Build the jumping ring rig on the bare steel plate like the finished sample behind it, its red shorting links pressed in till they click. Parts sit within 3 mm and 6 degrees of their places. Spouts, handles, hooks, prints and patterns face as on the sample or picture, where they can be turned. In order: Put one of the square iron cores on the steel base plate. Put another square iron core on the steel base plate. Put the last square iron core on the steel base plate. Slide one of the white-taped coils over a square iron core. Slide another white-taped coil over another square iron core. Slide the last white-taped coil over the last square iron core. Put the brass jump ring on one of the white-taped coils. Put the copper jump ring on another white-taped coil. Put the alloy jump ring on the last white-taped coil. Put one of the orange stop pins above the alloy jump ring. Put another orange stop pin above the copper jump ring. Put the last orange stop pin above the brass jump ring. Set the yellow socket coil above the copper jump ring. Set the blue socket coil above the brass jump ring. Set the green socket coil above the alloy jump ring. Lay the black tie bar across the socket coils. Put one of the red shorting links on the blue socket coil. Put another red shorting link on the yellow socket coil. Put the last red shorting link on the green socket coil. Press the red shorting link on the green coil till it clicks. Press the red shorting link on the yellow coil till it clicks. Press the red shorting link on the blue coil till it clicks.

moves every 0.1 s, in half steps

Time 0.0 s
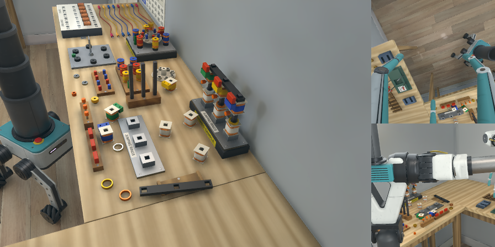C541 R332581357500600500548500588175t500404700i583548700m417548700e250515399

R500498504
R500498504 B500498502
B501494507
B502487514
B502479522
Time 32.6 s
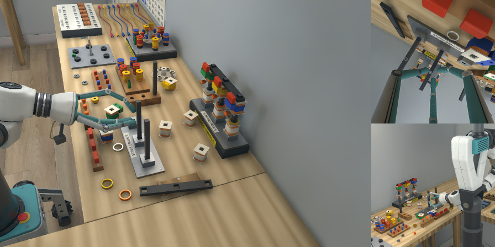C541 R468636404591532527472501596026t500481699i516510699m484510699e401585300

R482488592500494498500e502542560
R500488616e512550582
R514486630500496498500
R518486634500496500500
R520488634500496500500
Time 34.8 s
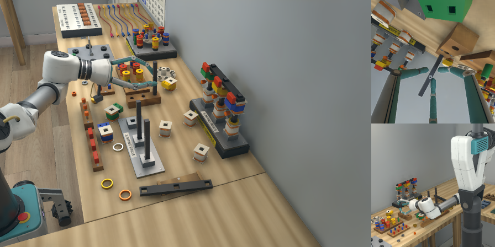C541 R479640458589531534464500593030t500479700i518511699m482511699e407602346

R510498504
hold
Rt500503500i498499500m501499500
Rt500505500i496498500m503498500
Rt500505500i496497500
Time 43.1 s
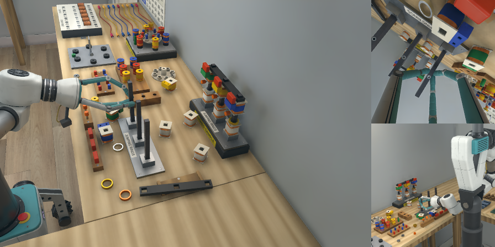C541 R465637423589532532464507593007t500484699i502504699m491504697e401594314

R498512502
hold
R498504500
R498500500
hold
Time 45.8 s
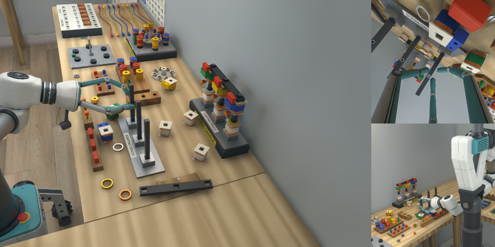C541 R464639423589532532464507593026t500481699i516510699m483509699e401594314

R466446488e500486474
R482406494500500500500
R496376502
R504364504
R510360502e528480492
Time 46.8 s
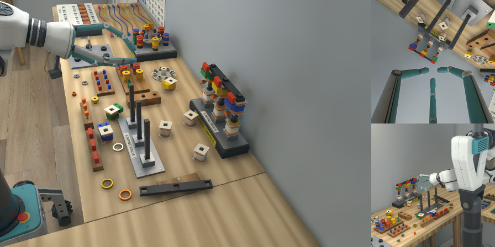C541 R468599421587539531465503594026t500481699i516510699m483509699e409588311

R526474498502508542500
R524480498500510546500
R526484498500510546500
R526486498500512546500
R528488498498512546500
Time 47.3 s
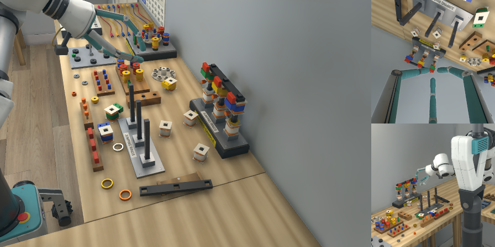C541 R473597420572565526472492596026t500481699i516510699m483509699e417588318

R530490498498514546500
R532494498496514546500
R534496498496516546500
R534498498496516546500e552474546
R534500498494516546500e562454530
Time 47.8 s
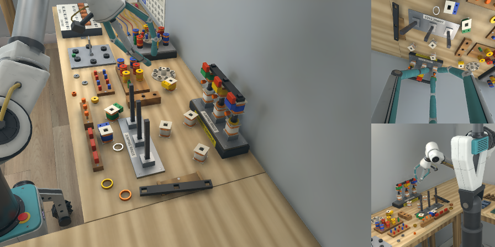C541 R479598419548586517487487598026t500481699i516510699m483509699e426586331

R532502498494516544500e570436514
R532504498492518544500e570428508
R530508498492518544500e566426508
R530510498490518544500e562426510
R528512498490518542500e556426510
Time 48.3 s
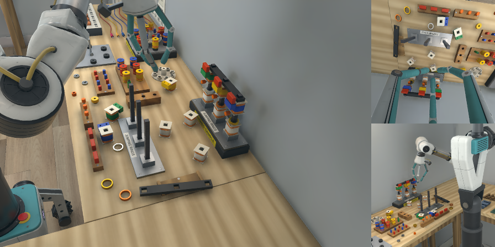C541 R485601417519598507503492600026t500481699i516510699m483509699e441571335

R526516498490518540500e550430512
R526522498492514532500e540440510
R528538498494510524500e528452502
R530566496496506514500e520458488
R530596494e508476482
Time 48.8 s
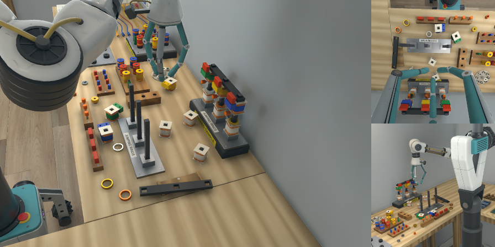C541 R490610416499600500513500599026t500481699i516510699m483509699e449559337

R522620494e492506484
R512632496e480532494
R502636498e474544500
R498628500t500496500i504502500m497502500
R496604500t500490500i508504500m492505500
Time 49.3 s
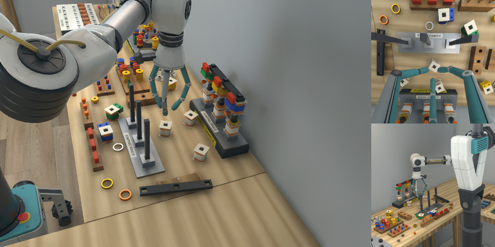C541 R493638415499600500513500599031t500478699i519511699m481510699e447564336

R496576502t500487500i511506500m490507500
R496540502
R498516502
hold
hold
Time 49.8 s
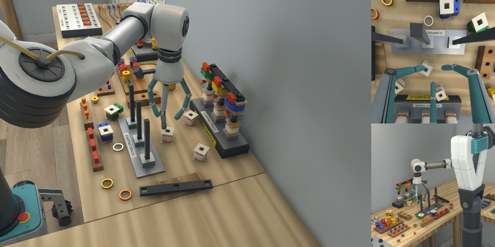C541 R493646415499600500513500599053t500467699i528516699m472517699e445567337

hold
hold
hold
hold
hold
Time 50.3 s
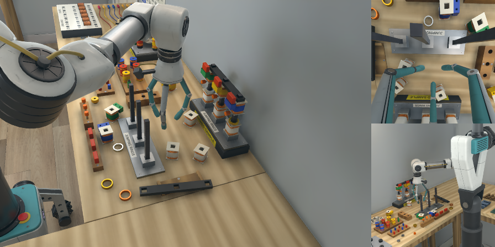C541 R493646415499600500513500599053t500467699i528516699m472517699e445567337

R500496484
R504496468500498498500
R510496446500496498500
R514496434500494498500
R514494440
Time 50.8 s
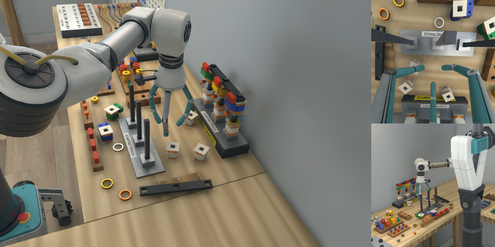C541 R495646406500600500511499599053t500467699i528516699m472517699e444566331

R510496454498496500500
R504496476
R500498490
hold
hold
hold
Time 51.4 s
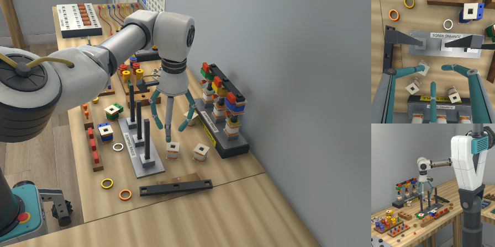C541 R496645402500600500510500600053t500467699i528516699m472517699e443565327

hold
hold
R502496482500498500500
R508496462502496500500
R512496448502494500500
R510498452
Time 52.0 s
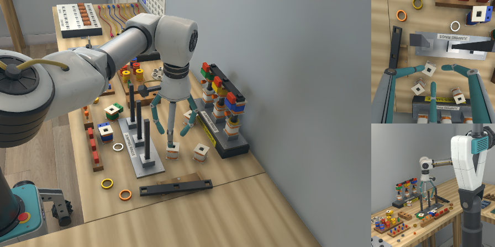C541 R498645396500600500507500600053t500467699i528516699m472517699e442563323

R506496470
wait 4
R498498500
hold
hold
R498516500
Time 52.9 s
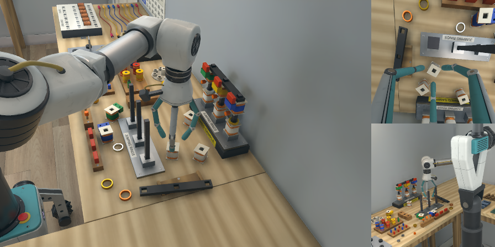C541 R499645393500600501507499600053t500467699i528516699m472517699e442562321

R498534500
R498546500
R498542500498500498500
R498528502
hold
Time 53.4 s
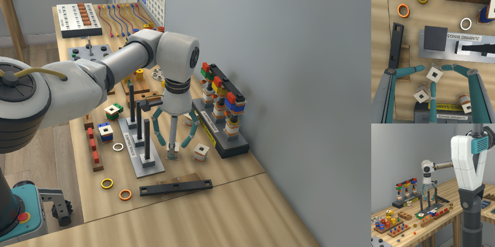C541 R499653393500600500507500600053t500467699i528516699m472517699e441565323

hold
Rt500502500i498499500m502498500
Rt500505500i496497500m504497500
hold
Rt500505500i496498500m504498500
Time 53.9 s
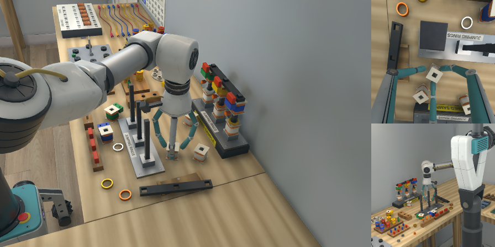C541 R499654393501600500507500600043t500472699i525514699m476514699e441566323

Rt500504500i496498500m504498500
Rt500504500i496498500m504498500
Rt500504500i499500500m500500501
Rt500504500i500501500m500501500
Rt500504501
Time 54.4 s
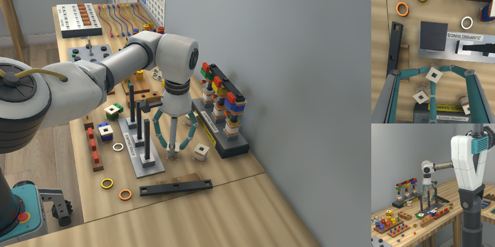C541 R499654393501600500507500600037t500479699i523513700m477513700e441566323

Rt500504500
Rt500505500
Rt500506500
Rt500503499i495497499m504497499
Rt500503498i491494497m509494497
hold
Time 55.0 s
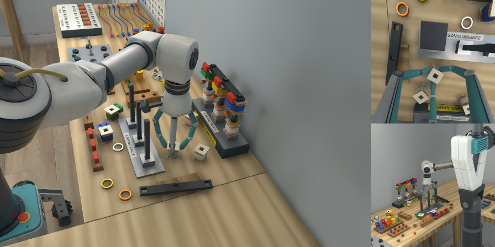C541 R499654393501600500507500600032t500484699i522512699m478512699e441566323

Rt500505499i491496498m510496498
R496496500i491498498m509498498
hold
Rt500504499
hold
R498492502
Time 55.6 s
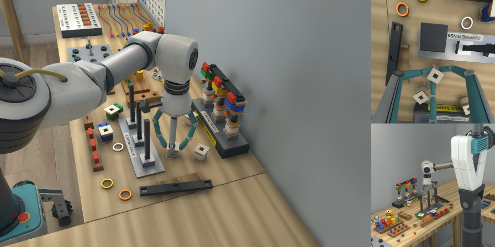C541 R499654393501600500507500600030t500485699i522512699m479512699e441566323

R498472502500496500500
R498444502500494500500
R498412500500486500500
R496390500500482500500
R496376500500478500500e520448476
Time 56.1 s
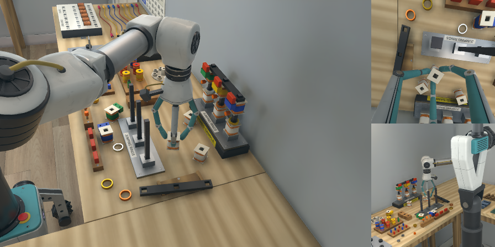C541 R499642393501600500500500600030t500485699i522512699m479512699e442561320

R492372498500476500500e520444476
R484372492500476500500
R472378484500474500500
R452390472500472500500t500502499i491498498m509498498
R434408462498472502500
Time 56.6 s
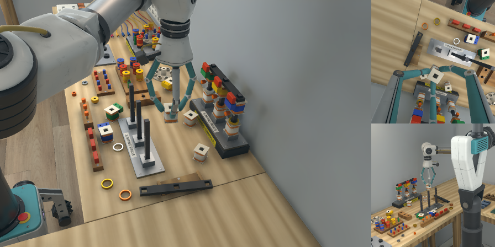C541 R495616390502600500482500598031t500485699i522513699m479512699e444550313

R422430456498474502500
R424454456500476502500
R446490468500480500500
R470516484500484500500
R490524498
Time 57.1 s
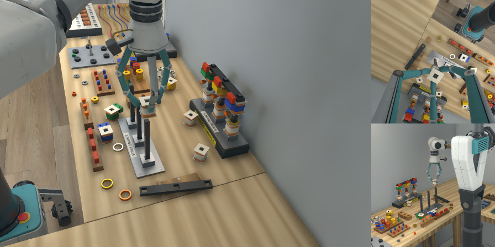C541 R482609382502600500465500594031t500485699i522513699m479512699e439544301

R498514502
hold
hold
hold
hold
hold
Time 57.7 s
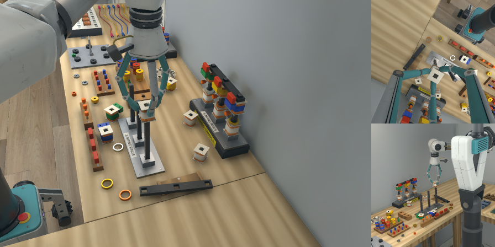C541 R483611382501600500464500593031t500485699i522513699m479512699e439545301

R496498502
R496502502502500500500
R494506502504500500500
R494508502m510498498
R496506500
R496504500502498500500t500502500
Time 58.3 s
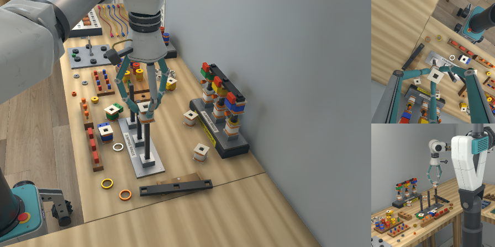C541 R482613383501600502464499593031t500485699i522513699m479513699e438545301

R498504500i490498498
R496506502
R498508502
R496508502
R498506500
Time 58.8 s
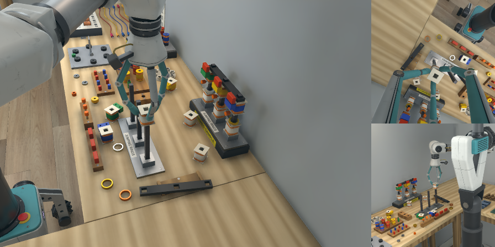C541 R482615383501600502463498593031t500485699i522513700m479513700e438545300

R496502500
hold
hold
hold
R498524502
R498552502
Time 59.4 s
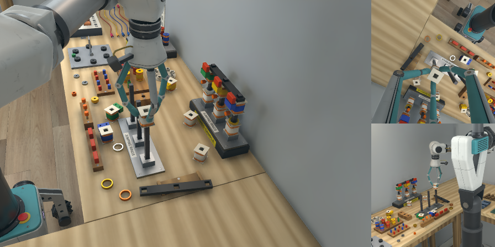C541 R482616383501600502463498593031t500485699i522513700m479513700e438546300

R496586502
R498600500
R496610502
R496610500
R496594502
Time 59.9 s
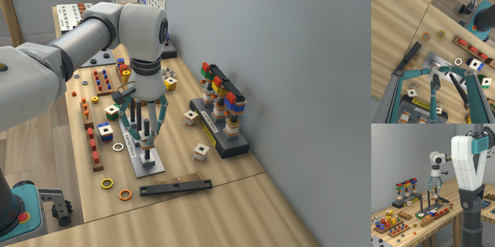C541 R482637383500600502463498593031t500485699i522513700m479513700e436554303

R496572500i493498498m507498498
R498540500t500501500i498499500m502499500
Rt500499500i501500500m499500500
Rt500498500i501501500m499501500
Rt500498500i502501500m499501500
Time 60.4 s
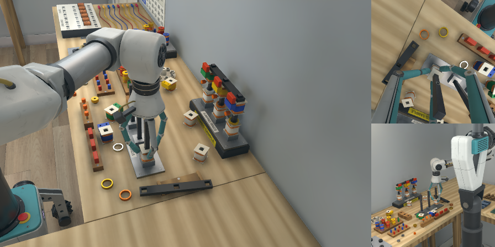C541 R482647383501600503463498593034t500483699i523514700m477513700e434558304

Rt500497500i502501500m498502500
Rt500493500i505503500m496503500
Rt500486500i507504500m493504500
Ri505502500m496502500
Ri501500500m499500500
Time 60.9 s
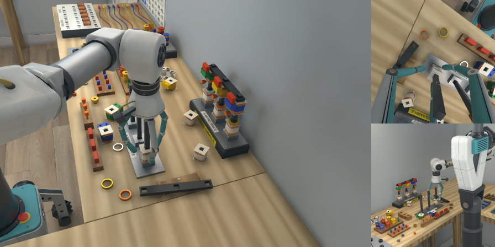C541 R482647383501600503463498593054t500469699i530517700m471517700e434558304

Ri498499500m502499500
Ri497499500
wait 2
R496478502
R496456502
R498426502500494498500
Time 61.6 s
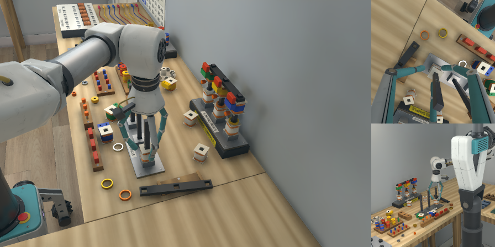C541 R482643383501600503463498593051t500468699i527516700m472516700e435557303

R498404502500486500500
R498384502498478500500
R500374502498472500500e518446490
R512382506498466500500
R530402508498462500500
